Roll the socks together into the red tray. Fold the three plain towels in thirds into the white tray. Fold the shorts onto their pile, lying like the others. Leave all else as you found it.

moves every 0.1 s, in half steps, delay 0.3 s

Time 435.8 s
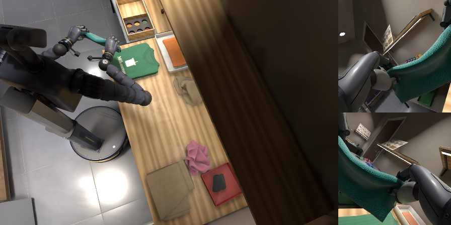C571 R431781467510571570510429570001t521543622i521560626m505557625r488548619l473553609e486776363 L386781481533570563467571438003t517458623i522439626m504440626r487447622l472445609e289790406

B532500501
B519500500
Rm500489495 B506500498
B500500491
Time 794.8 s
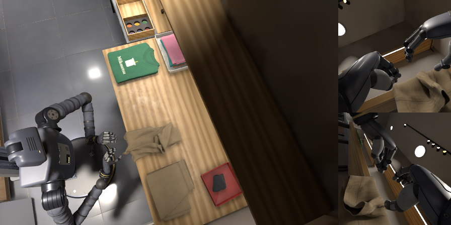C571 R442839288577501564452435559058t515510624i521583626m504584625r488584621l473586609e377856175 L437840309600501500499600499000t513452620i523451625m503451624r488449622l473447609e374846387

Lm500497502
Lt498506502
Lt497506501
hold
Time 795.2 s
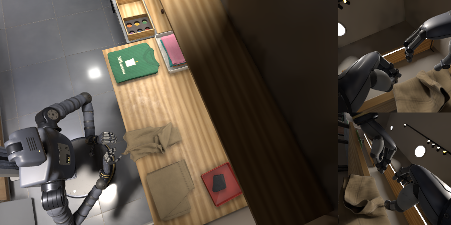C571 R442839288577501564452435559058t515510624i521583626m504584625r488584621l473586609e377856175 L437840309600501500499600500000t514453619i524451625m503452624r488449622l473447609e374846387

Rt500499500i500501500l500501500 Lt499494497i499505498m500502498
R499502498501498502500i500502500m500501500r500501500l500502500 L497502500t501494499i499504499m500502499r500499500l500499500
R497504497508496506500i500501500l500501500 L496504498500500497500t500500501i499499500m500498500r499497500l500497500
R496506495512496508500t500498500i500502500m500502500r500503500l500502500 L496506498502500496500t500512503i499490501m500490501r500492500l499492500
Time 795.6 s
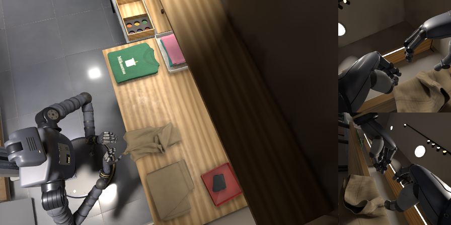C571 R442839288577501564452435559058t515510624i521583626m504584625r488584621l473586609e377856175 L437840309600501500499600500000t512459620i524448626m503449626r488449622l473447609e374846387

R496506495515496508500t500499500i500501500m500501500r500501500l500501500 L496506501502500496500i501490501m500493500r500494500l500495500
R497506497515496508500t500496500i500503500m500503500r500503500 L496506501502502496500t500513502i500486501m500490500r500491500l499491500
R496508498514496509500t500499500i500501500m500501500r499500500 L494506500t501505501i499493500m500496499r500495500l500495500
R495508497514496509500t500496500i500504500m500504500r500504500l500504499 L494506500500500497500t501507501i499492500m501492500r500491500l500492500
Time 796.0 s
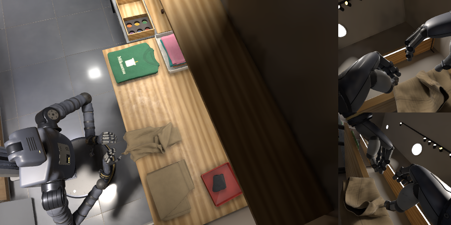C571 R442840288575501566453429553061t515509624i521585626m504585625r488586621l473588609e376857175 L436841309600499500501600500002t512462622i523446626m503444626r488444622l472442609e374846387

R496506495514498509500t500499500i500501500m500501500r500501500l500501500 L494506500502500496500t501502501i499498500m501497500r500496500l500496500
R497504497515498508500t500496500i500504500m500504500r500504500l500504499 L496506501502500496500t501507501i499493500m501492500r500492500l500492500
R497506497515496508500t500499500i500501500m500501500r500501500l500501500 L496506501502500496500t501502501i499498500m500498500r500497500l500497500
R496508495512496508500t500496500i500504499m500504500r500504500l500504499 L496506501t501507500i499493499m500492500r500492500l500492500
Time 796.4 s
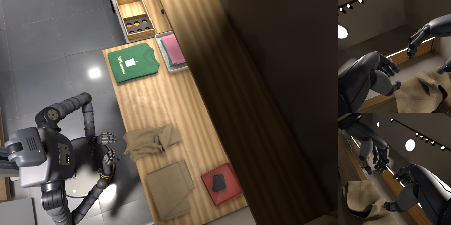C571 R441841287573498568457421544067t515506624i521588626m504588625r487589622l473591609e373858177 L435842309600497499503600501022t513472623i522434626m504435626r488435622l472434609e374846387

R496508495512496508500t500499500i500501499m500501500r500501500l500501500 L497506500500500497500t501502500i500498499m500498500r500498500l500498500
R496506495514496509500t500495500i500504500m500504500r500504500l500503499 L496506498502500496500t501507500i500493499m500493499r500493500l500493500
R496506498515496508500t500499500i500500501m499500500r500501500l499500500 L496506498502500496500t501501501i500498500m500498500r500498500l500499500
R496506498515496508500t500496500i500504500m500504500r500504500l499504498 L496506501502500496500t501508500i500492500m500492500r500492500l500492500
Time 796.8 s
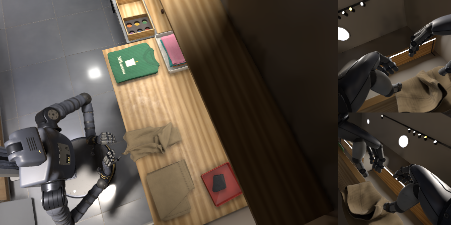C571 R440843286571496570462414535073t515503624i521591625m504591625r487592622l473593608e370859179 L434843309600494499506600502033t514477624i521429626m504429626r488428622l472427610e373847386

R496506495514496509500t500499500i500501500m500501500r500501500l500501500 L496506501502500496500t500502500i500498500m500497500r500498500l500497500
R496506495514496509500t500496500i500505500m500505500r500504500l500504498 L496506501t500508500i500492500m500493500r500492500l501492500
R497506497514496509500t500499500i500501500m500501500r500501500l500501500 L494506500500500497500t500501500i500499500m500498500r500498500l501497500
R497506497512496508500t500496500i500504500m500504500r500504500l500503498 L494506500500500494500t500508500i500493500m500493500r500492500l500493499
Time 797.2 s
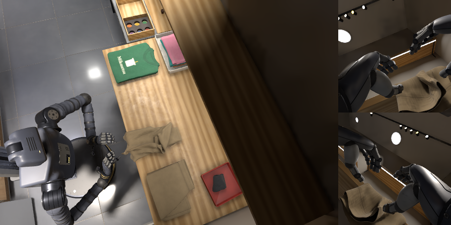C571 R439844286570493571466409524080t515499624i521594626m504594625r487595622l472595607e369861182 L433845309600491499509600503045t515483625i521423625m504422625r488422622l472420610e373847386

R496508495514496507500t500499500i500501500m500501500r500501500l500501500 L496506498t500502500i500499500m500498500r500498500
R496506495515496508500t500496500i500504500m500504500r500504500l500503498 L497506500502500496500t500508500i500492500m500493500r500493500l500496500
R496506498514496509500t500498500i500501500m500501500r500501500l500500501 L496506501t500503500i500499500m500498500r500499500l500497500
R496506498514496509500t500496500i500503500m500504500r500504500l500503499 L496508501502500496500t500508500i500492500m500493500r500493500l501497499
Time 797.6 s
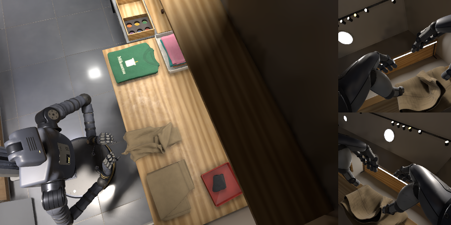C571 R438845285568491573472405514087t515496624i521598626m504597625r487598622l472598605e367861183 L432846309599488499512599504057t515489625i521417625m504417625r487416622l472414609e373848385

R496508495514496509500t500499500i500501500m500502500r500502500l500502500 L494508500t500504500i500497500m500498500r500499500l500499500
R496508495514496509500t500497499i500503499m500505500r500504500l500503499 L494506500500500497500t500508500i499491500m500492500r500491500l500493497
R496506495515496508500t500499500i500501500m500502500r500501500 L496506501502500496500t500504500i499496500m500498500r500497500l499495498
R497508500t500496499i500504499m500504500r500505500l500503498 L498506501502500496500t500508500i500492500m500491500r500491500l500492497
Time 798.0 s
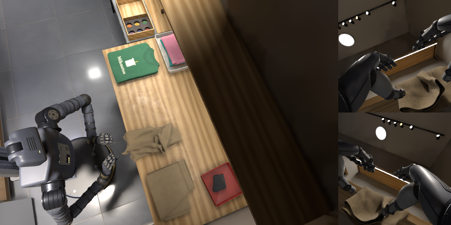C571 R437847284566487574478402503094t515492624i521602625m504601625r487601622l472601604e366862186 L431847309599485499515599505069t515495625i522411626m504411625r487410622l473410609e373848385

R498508504504496499500t501500500i499500500m500499500r500501500l500501500 L500508500502500496500t500504500i500497500m500497500r500498500l500498499
R499510508502496496500t500496498i500504498m500505498r500505499l500504497 L500510500503500495500t500506500i500494500m500492500r500493499l500494497
R498510510500496494500t500497499i500503499m500502500r500501500l500502499 L503510500502500493500i500497500m500497500r500497499l500498499
R497510508502496493500t500494497i500508496m500506498r500505497l499505496 L503508500500500494500t501505499i500495499m500493500r500493500l500495498
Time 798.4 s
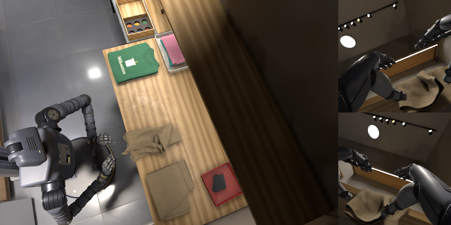C571 R437848284565484574483402494096t515489623i521605625m504605625r487606622l472603603e365863188 L431849309598483499517598506085t515503625i521403626m504404626r487403622l472403606e373849384

R498510507502496493500t500497499i500505498m500501500r500501499l499502499 L502508499502500496500t500501500i500499500m500498500r500498500l500498499
R498512507500496494500t500495497i500506496m500505497r500505497l499506496 L500510500502500496500t500505498i500495498m500494499r500494500l500496498
R498512510500496494500t500497498i500505497m500502499r500502499l500502498 L501510502502500493500t500501500i500499500m500499500r500499500l500499499
R498512510500496494500t500495497i500508496m500506497r500506497l500505496 L503510500t500506497i500494497m500494498r500494498l499494496
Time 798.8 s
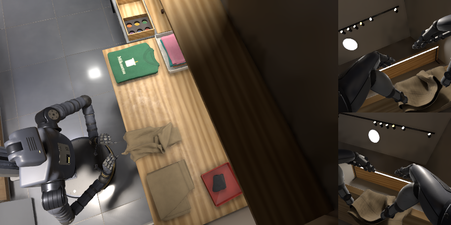C571 R436850286562480576479403492096t515485622i521607624m504609624r487609620l472605602e367864189 L431850309598478498522597507096t515509624i521397625m504398626r487397622l472398604e373850383

R498510507500496494500t500498499m500502499r500502499l500501499 L503510500502500496500t500503499i500496498m500500499r500501500l500497498
R498510507500496494500t500496497i500509494m500505496r500505497l500506495 L502510499503500495500t500506497i500493496m500494497r500494497l500495497
R498510510500496494500t500497499i501508496m500501499r500501499l500502499 L500510500502498493500t500503499i500497499m500497499r500497499l500498499
R498510510500496494500t500496498i500507495m500505497r500505496l500506495 L501510502500500494500t500506497i500494497m500493497r500493496l499492495
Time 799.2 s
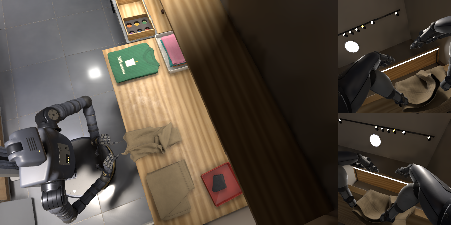C571 R435853287559477578475404491096t515480619i521609623m504613622r487614618l472610598e370865191 L431853309597475498525596509096t515513622i521394624m504393625r487392621l472397603e374850382

R498512507500496494500t499497498i500501498m500502499r501502499l500501499 L503508500502500496500t500503498i500498499m500498499r500498499l499496497
R498512507500496494500t497495497i500503496m500506496r501506496l500504496 L503508500503500495500t500506497i500495497m500494497r500494497l500495496e495508494
R499510508500496494500i500503497r500504497 L502510499503500495500t500503498i500498499m500498499r500498499l500497498e489510494
R506506510t501497498l499504497 L508508503502500496500t499503498i500496497m500496497r500496498l499493495e495506494
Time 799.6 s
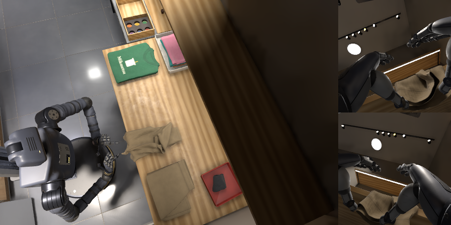C571 R435855289555474579471405490096t515476617i521618618m504617619r487618615l472615595e373866193 L431855309596471498530595510096t515518620i521388621m504388622r487387618l472392600e375851380

R520504514500498497500l499503497 L521502508t499501499i500500499m501500500r501500500l499496497
R530502516 L528500510t499501499i500498498m501498498r500498498l500496497
R531500518502500499500 L530500511500500500500t501501499
R530500516 L530498511
